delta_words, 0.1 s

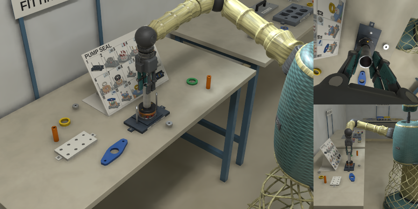R -43 937 1437, 0 100 0, 76 0 -65, 32. Base. Camera 1112, 0 58 81, 100 0 0

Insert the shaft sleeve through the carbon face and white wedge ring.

R down 3 away 1 close 9 B500500500
